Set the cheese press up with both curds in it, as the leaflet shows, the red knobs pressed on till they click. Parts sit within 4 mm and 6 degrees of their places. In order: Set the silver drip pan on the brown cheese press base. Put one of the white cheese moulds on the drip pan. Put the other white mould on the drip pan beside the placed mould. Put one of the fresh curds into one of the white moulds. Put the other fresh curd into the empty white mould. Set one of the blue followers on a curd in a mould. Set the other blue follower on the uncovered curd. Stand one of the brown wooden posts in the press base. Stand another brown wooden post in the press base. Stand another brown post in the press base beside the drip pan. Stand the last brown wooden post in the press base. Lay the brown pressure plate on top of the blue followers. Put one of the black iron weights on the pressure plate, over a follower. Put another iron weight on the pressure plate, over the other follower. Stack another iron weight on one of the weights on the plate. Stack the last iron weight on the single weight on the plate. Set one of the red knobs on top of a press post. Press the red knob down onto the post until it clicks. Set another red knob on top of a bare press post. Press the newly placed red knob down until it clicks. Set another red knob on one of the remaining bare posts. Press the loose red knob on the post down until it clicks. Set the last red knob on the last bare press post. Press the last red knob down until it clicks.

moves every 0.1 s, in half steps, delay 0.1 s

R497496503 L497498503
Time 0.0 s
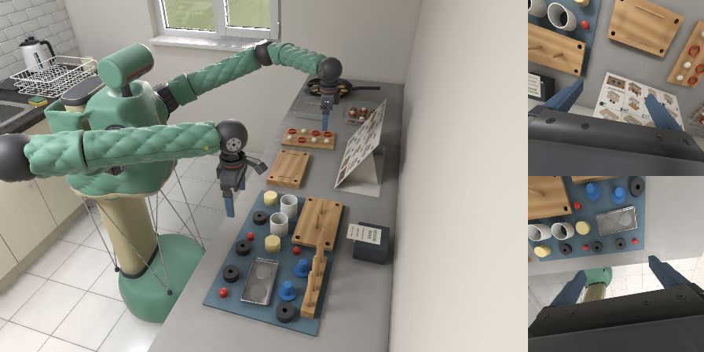C537 R473675448500600500479500402110e347616426 L555682574500600500521500598110e495646685

R497492503 L499492504
R497480503e518482502 L499480504e505490485
R499464504e520464503 L497464501e505474485
R499450504e520452503 L497450501e506462483
R497442503e520450505 L497442503e506460483
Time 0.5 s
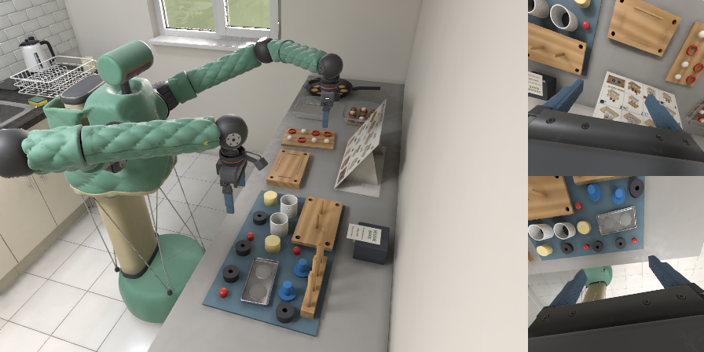C537 R473671448500600500479500402110e347613426 L555677574500600500521500598110e495643685

R497444501e520450505 L497444503e506460483
R497448501e520452503 L497450503e506462483
R499454504e520454503 L499456504e506464483
R499454504e520454503 L499454504e505464485
R497454503e518454502 L499454504e505464485
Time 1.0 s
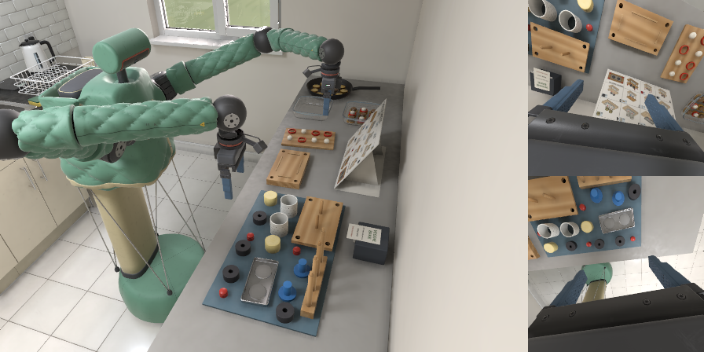C537 R473658448500600500479500402110e347601427 L555665574500600500521500598110e495631684

R497454503e518456502 L497456503e507466485
R497460503e521456501 L497462503e507468485
R497474503e522466499 L497476503e507478485
hold
L499498502
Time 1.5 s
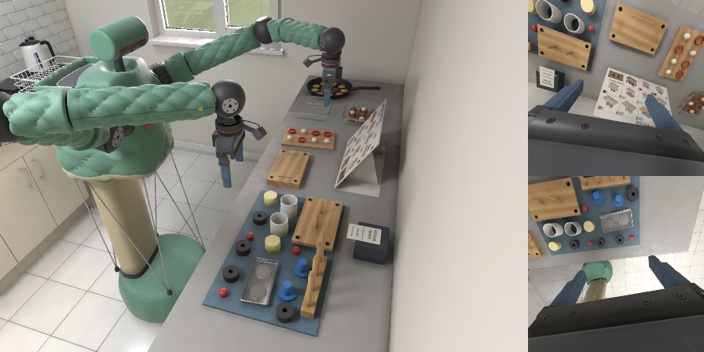C537 R473649448500600500479500402110e347591426 L555656574500600500521500598110e495620685

R499498502
hold
hold
B500499500
B500495500
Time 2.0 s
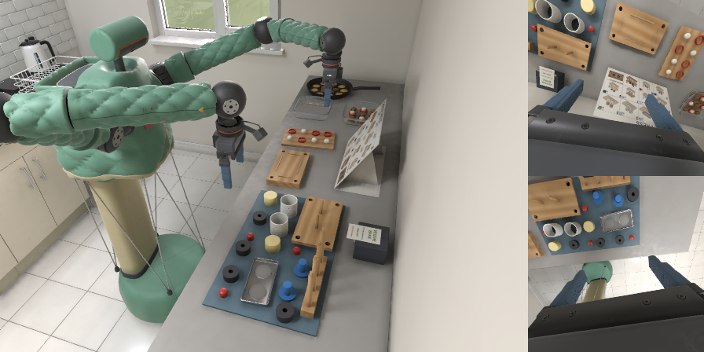C537 R473650448500600500479500402110e347591426 L555656574500600500521500598110e495620685

B499488500
B499482500
B499475500
B499470500
B498464500
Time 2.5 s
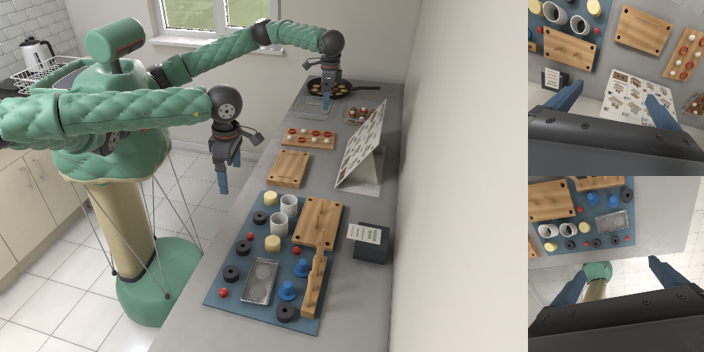C537 R471650440500600500479500402110e345591419 L553656566500600500521500598110e493620677

B498460500
B498455500
B498452500
B497448500
B497445500
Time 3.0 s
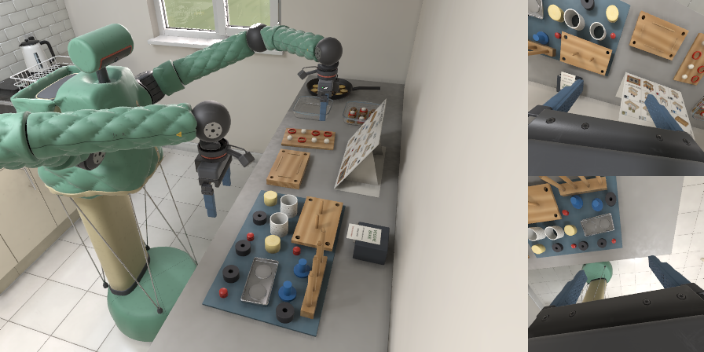C537 R465650419500600500479500402110e340591399 L547656544500600500521500598110e488620657

B497445500
B498444500
B498444500
B497444500
B497446500
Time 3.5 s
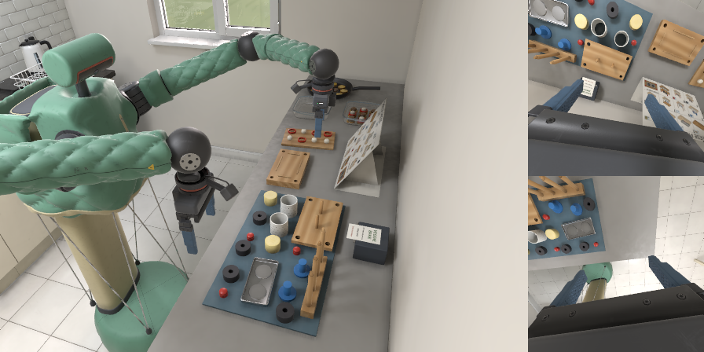C537 R458650391500600500479500402110e333591371 L540656516500600500521500598110e480620630

B498449499
B498451499
B497455500
B498458500
B498464500
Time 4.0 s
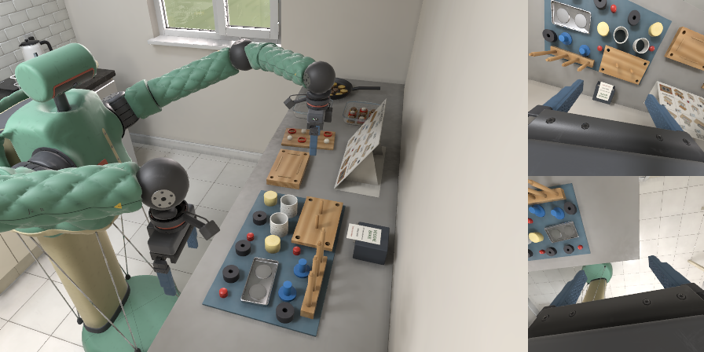C537 R451650366500600500479500402110e326590346 L533656492500600500521500598110e473620605

B499468500
B499474500
B499481500
B499488500
B500493500
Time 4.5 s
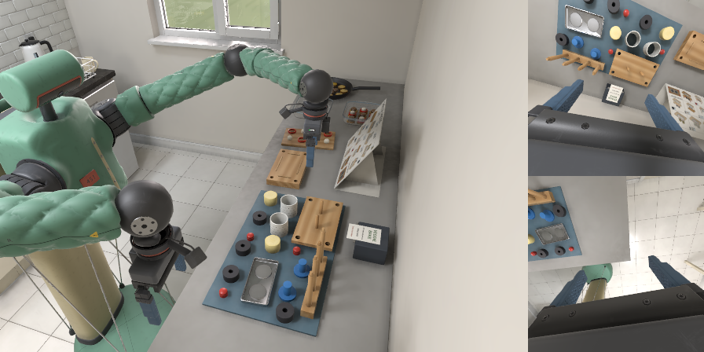C537 R448650353500600500479500402110e322590332 L530656478500600500521500598110e470620590

hold
hold
hold
hold
hold
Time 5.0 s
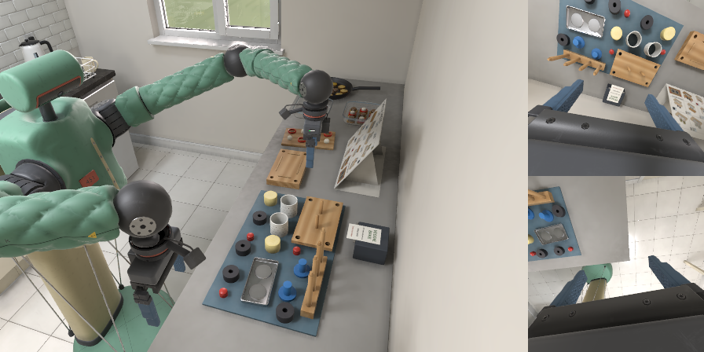C537 R448650352500600500479500402110e322590330 L530656478500600500521500598110e469620588

hold
hold
hold
L498494506
L497492503
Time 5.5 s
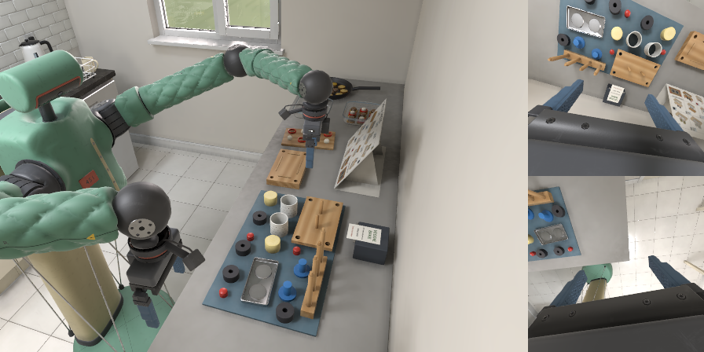C537 R447650352500600500479500402110e321591330 L529656477500600500521500598110e469620588

L491492497
L484500492500498500500
L477522486500494500500
L470548483500488500500
L465568480500478500500
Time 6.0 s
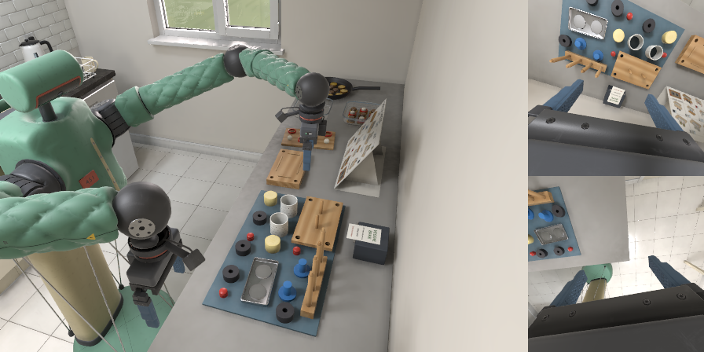C537 R447650352500600500479500402110e321591330 L526659475500600500518500598110e469620588

L467574480500470500500
L467574478500464500500e512528483
L467570480498460499500e510522482
L467566480498460499500
L468566483500460500500
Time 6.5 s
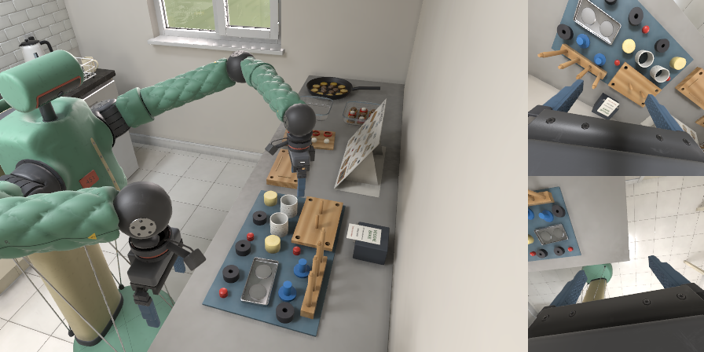C537 R448650352500600500479500402110e322591330 L518678469500600500488500599110e471626588

L470564483500462500500
L470564483500462500500
L470564482498460499500
L468564481498460499500e511524474
L470564483500462500500e512524472
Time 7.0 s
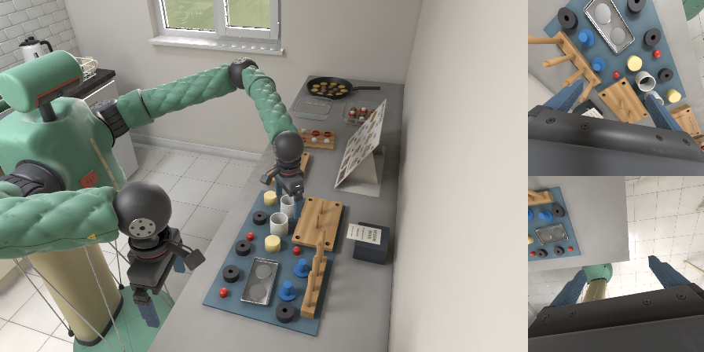C537 R447650352500600500479500402110e322591330 L510696464500600500454500589110e473631585

L470562482500462500500e512528472
L468564481498460499500e512530470
L470564482498460499500e511528468
L470566483500462500500
L470564483499462502500
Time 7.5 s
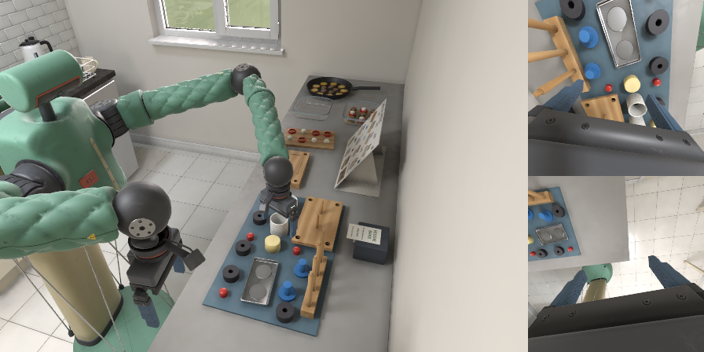C537 R447650352500600500479500402110e322590330 L503713458500600500427500568110e475636581

L468566481500460500500
L470564482498460499500
L467570480498460499500
L467574480500462500500e510538459
L465582478500468500500e510540453
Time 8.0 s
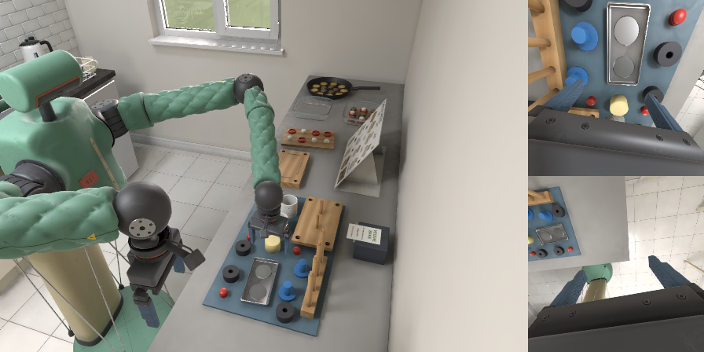C537 R447650352500600500479500402110e322590330 L495731453500600500408500538110e477643576

L469582479500474500500
L479572489498486499500
L489554496500494500500
L496530501
L497514501
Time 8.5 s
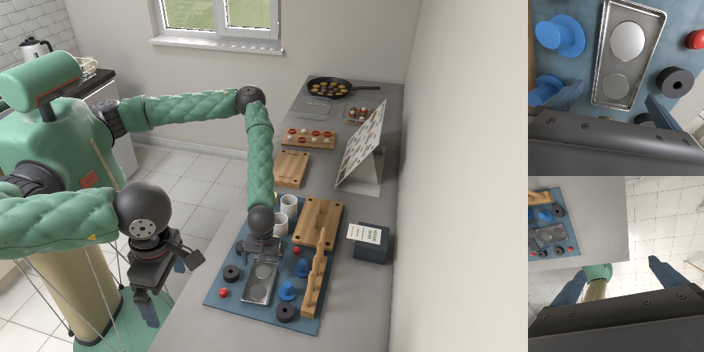C537 R448650352500600500479500402110e322590330 L490750449500600501403500523110e479652569

hold
hold
L497496501
hold
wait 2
L499494504
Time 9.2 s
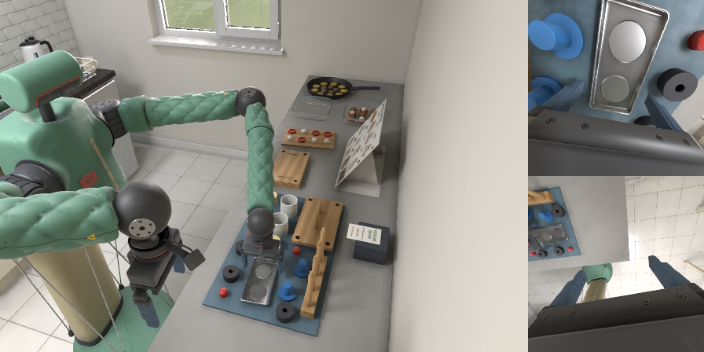C537 R447650352500600500479500402110e322590330 L490751449500600500403500523110e479653568

L496494505
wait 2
L499496502
hold
L499498502
L499502502
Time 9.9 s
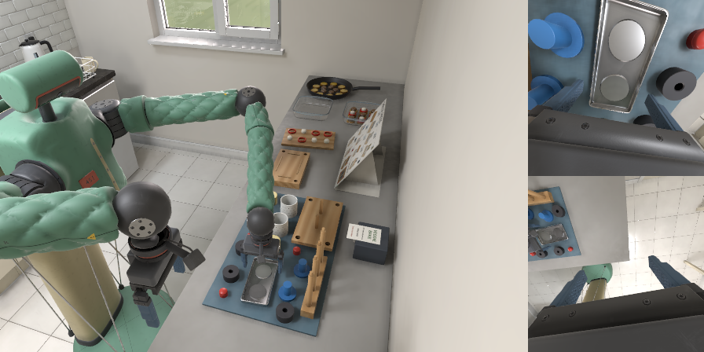C537 R447650352500600500479500402110e322590330 L490751449500600500403500523110e479653568

L498510499498500499500
L498520499
L500524500
L499518502
L497508501
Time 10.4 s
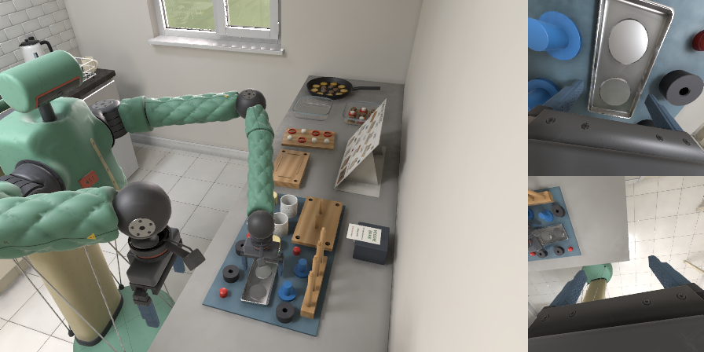C537 R447650352500600500479500402110e322590330 L490754449500600500403500523110e479655568

hold
hold
L497498503500500500474
hold
L499498502
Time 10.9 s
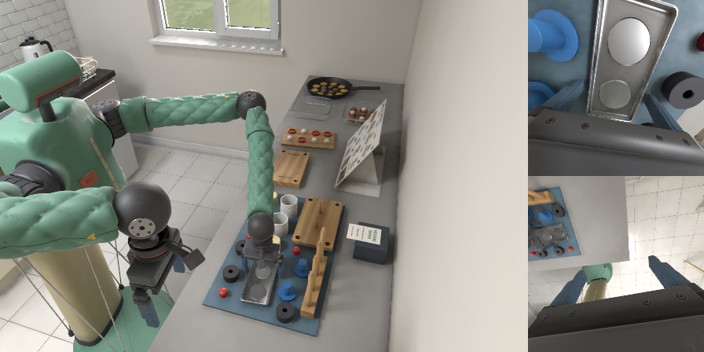C537 R447650352500600500479500402110e322590330 L490756449500600500403500523102e479656567

hold
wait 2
L499494502500500500491
L499488504
L499472504
R497496503 L497454508
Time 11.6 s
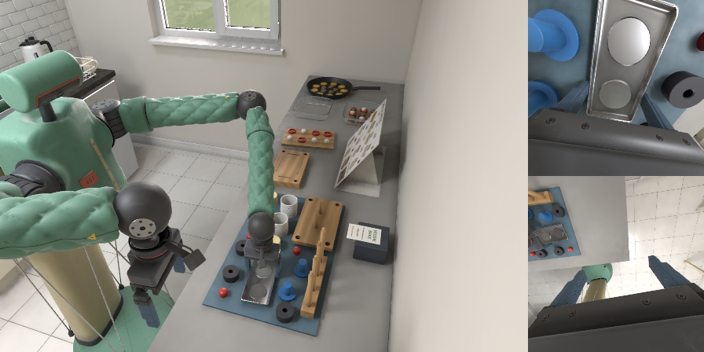C537 R448650352500600500479500402110e322590330 L490755449500600500403500523090e479656567

L502434524
L508424545e494462538
L514424570
L515438592
L519452606
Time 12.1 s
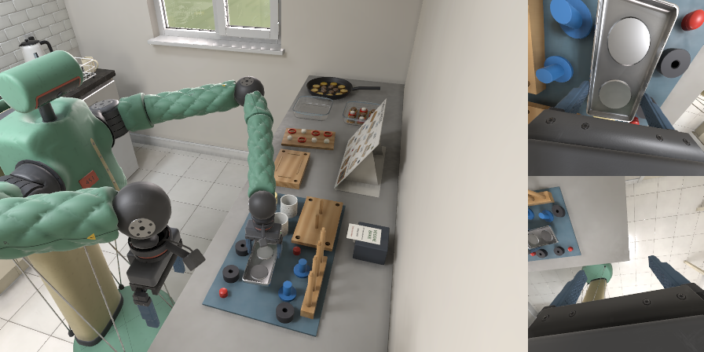C537 R447650352500600500479500402110e321590330 L492739459500600500403500523090e477647577

L522462611
L522474609500502500500e478492585
L522480609e474498588
L522482611e471500585
L520486615e467508590
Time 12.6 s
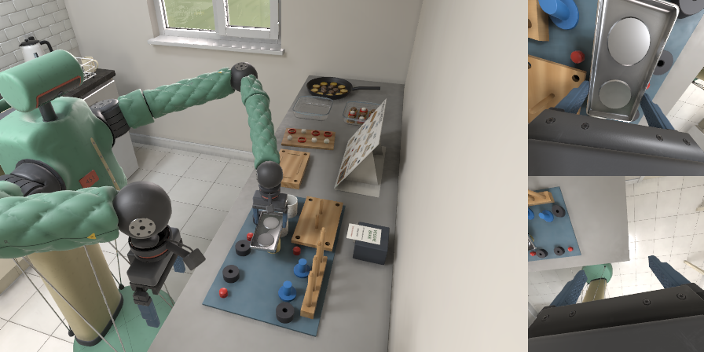C537 R447650352500600500479500402110e321591330 L498732487500600500403500524090e471642603

L521490613e465508585
L522492615500502500500e462508582
L523494613e461510578
L523494613e460516575
L520496610e460516569
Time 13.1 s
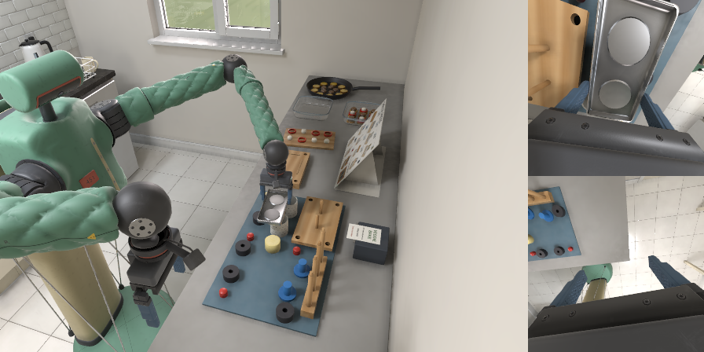C537 R447650352500600500479500402110e321591330 L504731516500600500403500525090e460643628

L520498610500502500500e455514569
L523496613e455514565
L521498613e454514562
L522496615e452516560
L521496613498502499500e455518552
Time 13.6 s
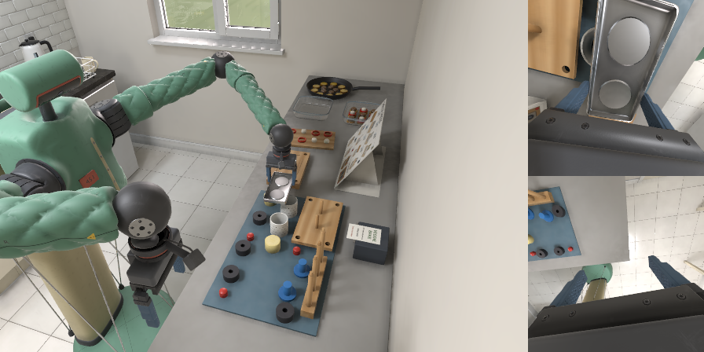C537 R447650352500600500479500402110e321591330 L510731545500600500404500526090e447646648

L522496609e457512547
L522496611
L522496611
L521498613
L520500610500502500500e467514529
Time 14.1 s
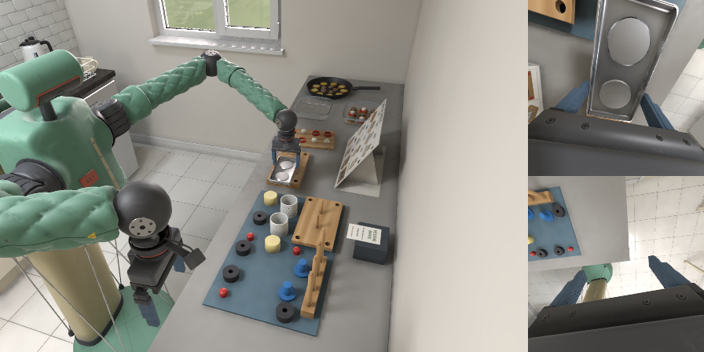C537 R447650352500600500479500402110e322591330 L517731574501600499404501527090e432650664

L521504613e468514527
L522510611e474512521
L520520604500500500500
L517532592
L513542574
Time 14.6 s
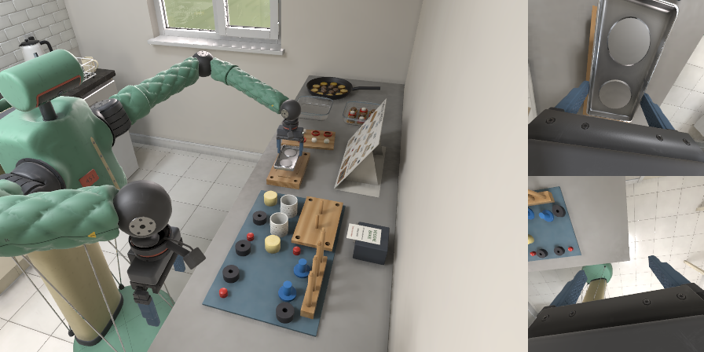C537 R447650352500600500479500402110e322591330 L522736602500600500404500528090e421654673

L508546545
L502538518
L497522501
L496508499
hold
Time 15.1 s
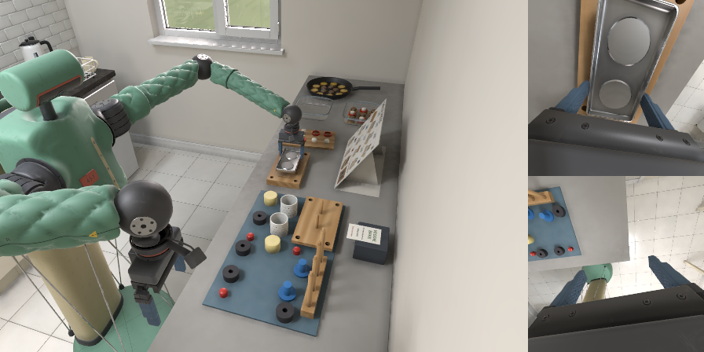C537 R448650352500600500479500402110e322591330 L524746610500600500404500528090e419658674

hold
L499494497
hold
hold
hold
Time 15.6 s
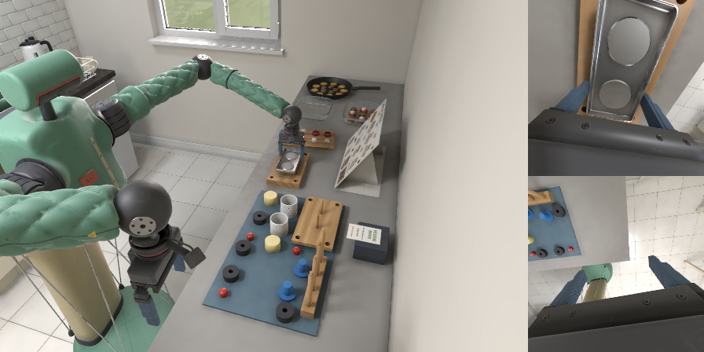C537 R448650352500600500479500402110e322591330 L524746610500600500404500528090e419658674

L497494497
L496492494
hold
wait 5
L498498499
L498504499
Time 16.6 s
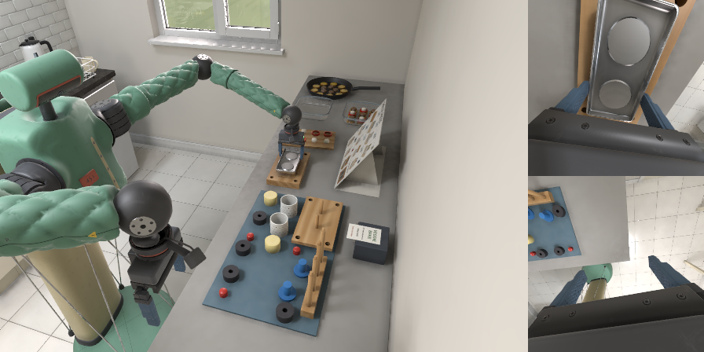C537 R448650352500600500479500402110e322591330 L524746609500600500404500528090e419658674

L498512499
L496516499e516498489
L496512499
L498504499
hold
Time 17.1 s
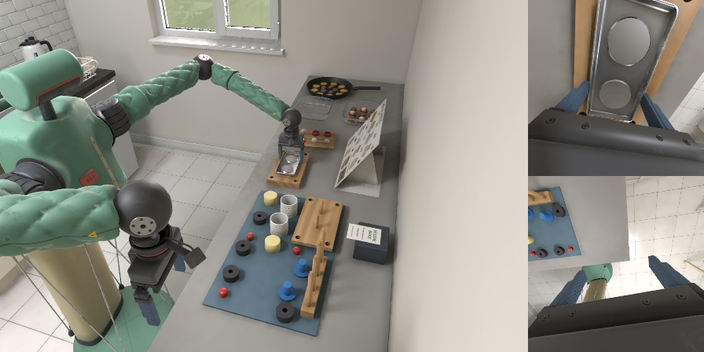C537 R448650352500600500479500402110e322591330 L524750609500600500404500528090e420658673

L498498499
hold
hold
L498498499500500500513
hold
hold
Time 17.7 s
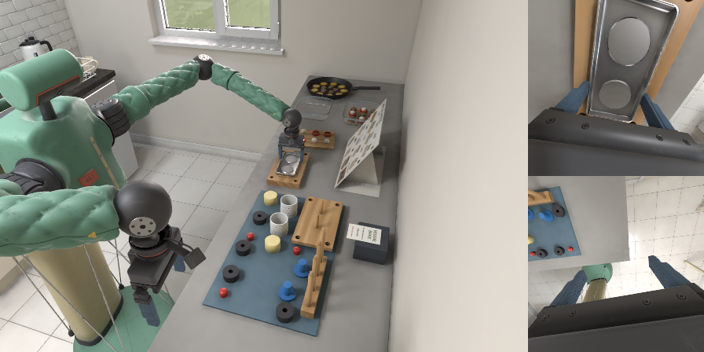C537 R448650352500600500479500402110e322591330 L524751609500600500404500528096e420658673

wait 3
L498494499
L498488499
L497476497
L497466490
L494460468
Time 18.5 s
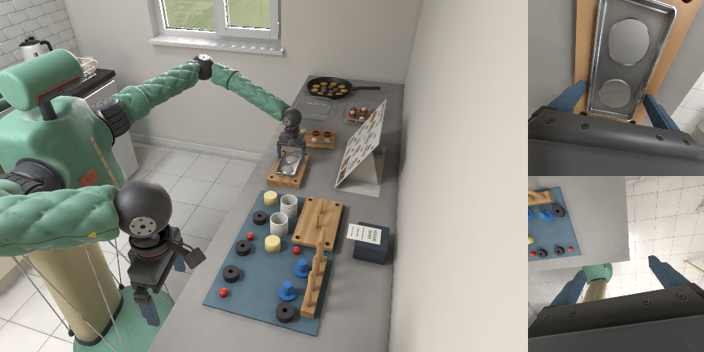C537 R448650352500600500479500402110e322591330 L524749609500600499404500528103e420658674

L492460442500502500496
L490466416
L490472399500502500496e551482460
L488478391e558478452
L487478388500502500500e562480447
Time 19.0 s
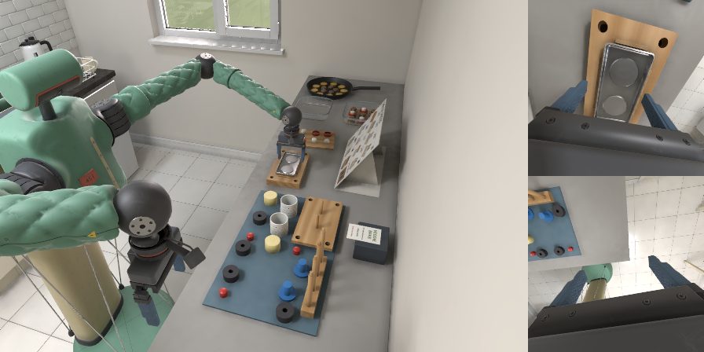C537 R448650352500600500479500402110e322591330 L523741594500600499404500529097e425655670

L487480390e560482446
L486480392500504500495
L487482388
L488480391500502500500
L489480389500502500500e564484429
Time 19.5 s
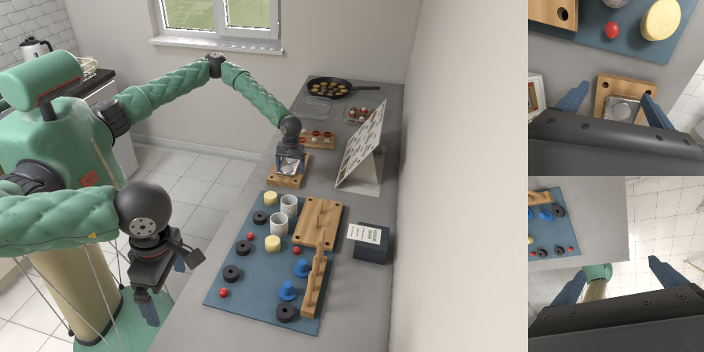C537 R448650352500600500479500402110e322591330 L520736565500600500405500532092e439650658

L487482390500504500496e564484424
L488482392e559486425
L487486396e557494424
L488494410e552498429
L491506427e542500438
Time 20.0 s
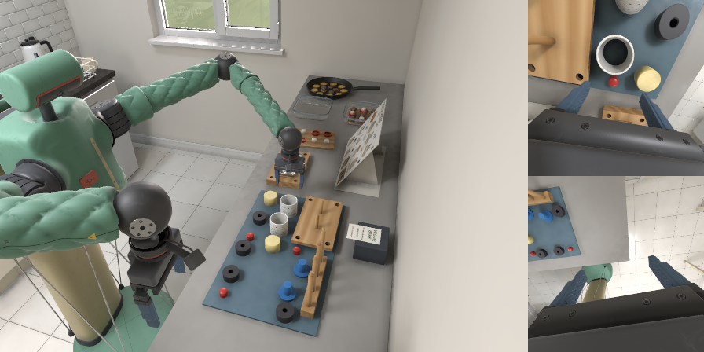C537 R448650352500600500479500402110e322591330 L517732536500600500406500533088e452646641

L494518456498502499500
L496522480
L499518496
L499510502
hold
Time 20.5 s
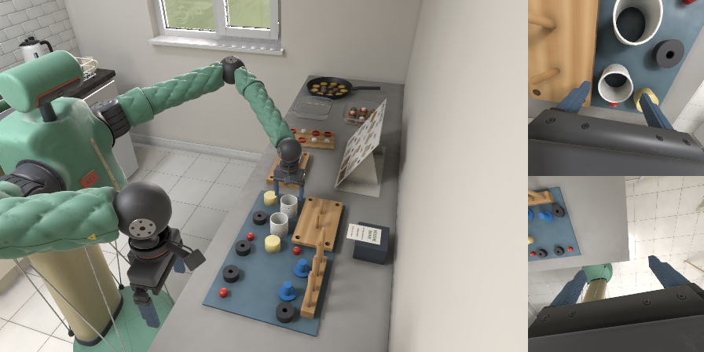C537 R448650352500600500479500402110e322591330 L516737525500600500406500534088e458647633

hold
hold
hold
hold
L498500506
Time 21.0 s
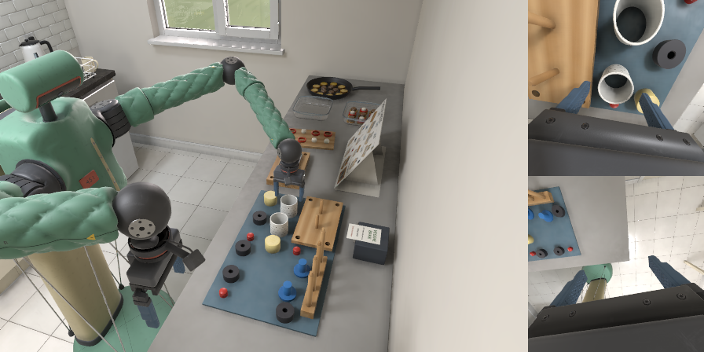C537 R447650352500600500479500402110e321591330 L516737525500600500406500534088e458647633

L497500508
hold
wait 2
L499500502
L499506502
L499518502
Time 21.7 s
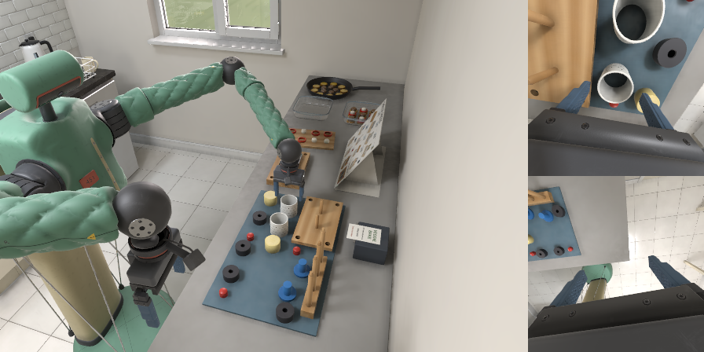C537 R447650352500600500479500402110e322591330 L516738525500600500406500534088e458647633

L499530502
L499536502
L500534500
L499524502
L499510502
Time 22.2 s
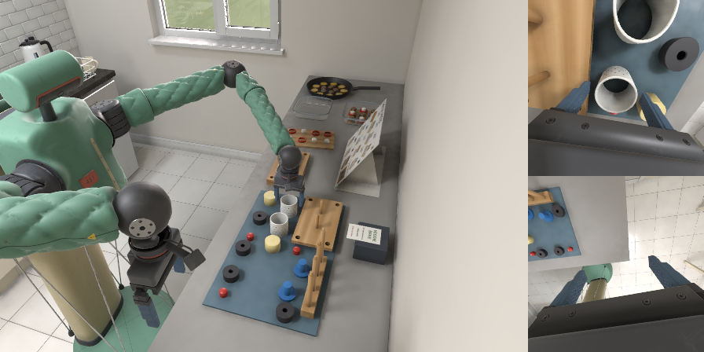C537 R448650352500600500479500402110e322591330 L517745525500600500406500534088e459651632

L497500501
L497498501
L497498501500500500476
hold
hold
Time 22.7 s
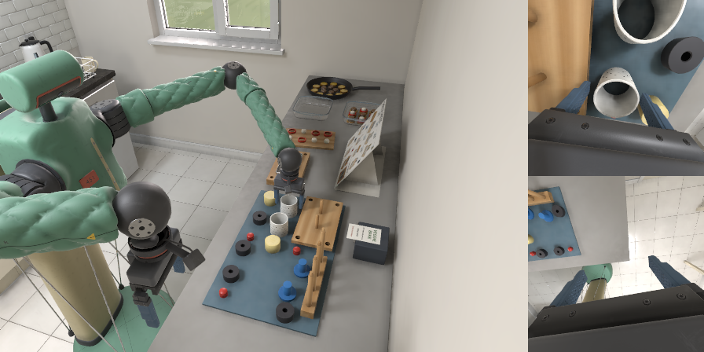C537 R447650352500600500479500402110e321591330 L517747525500600500406500534088e459652632

hold
hold
hold
L499498504500500500496
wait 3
L497494501
L497488501
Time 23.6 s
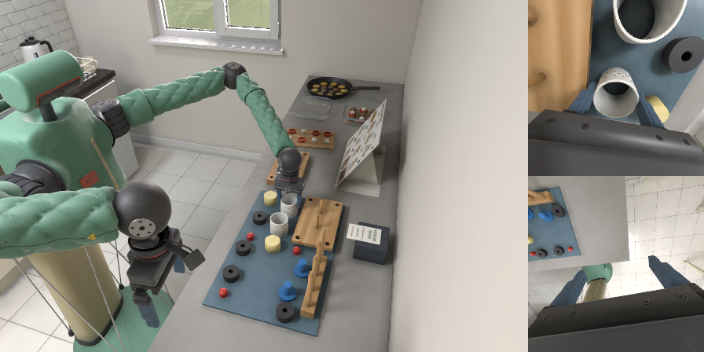C537 R447650352500600500479500402110e322591330 L517747525500600500406500534067e459652632

L499474504e505492491
L499460510e497482501
L502446532
L504444558
L507448585
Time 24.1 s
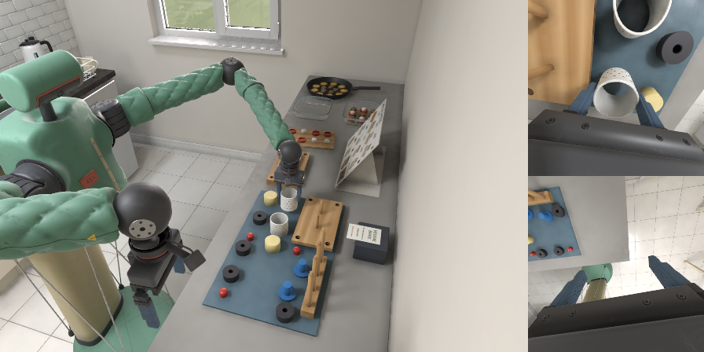C537 R447650352500600500479500402110e321591330 L517739529500600500406500534067e457648634

L505460603e457496557
L508472613e452500562
L510480615e454504556
L510488615e452508555
L508488615
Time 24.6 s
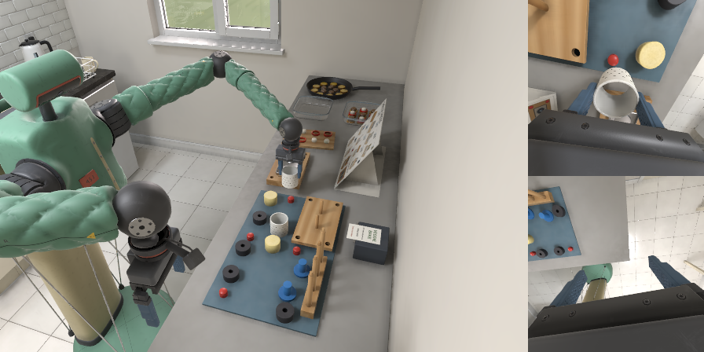C537 R447650352500600500479500402110e322591330 L519731556500600500406500534067e444647651

L508490615
L508492615
L510492615e457512538
L510492615e459508535
L508492615e459510533
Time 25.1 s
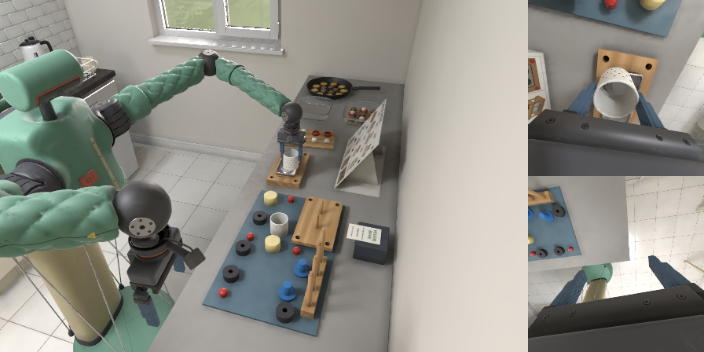C537 R447650352500600500479500402110e322591330 L522729585500600500406500534067e429650666

L507494610e466512526
L507502597
L507512580
L502520549
L501526523
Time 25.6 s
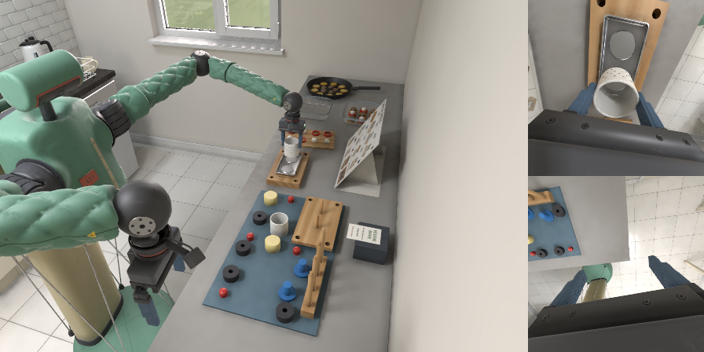C537 R447650352500600500479500402110e322591330 L524731610500600500406500534067e418654675

L500520506
L498508499
hold
hold
hold
